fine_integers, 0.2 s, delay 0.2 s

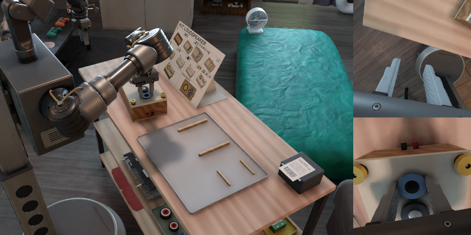R 509 23 910, 1 0 -100, -99 12 -1, 41. L 403 400 1053, 0 0 -100, -3 -100 0, 36. Base. Camera -167 -1147 1892, 45 62 -64, 81 -58 1
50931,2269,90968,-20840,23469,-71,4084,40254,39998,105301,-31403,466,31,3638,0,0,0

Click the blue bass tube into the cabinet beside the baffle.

50939,2302,91449,-20882,23458,-61,5384,40177,39978,105271,-31404,467,25,3638,2,0,-1
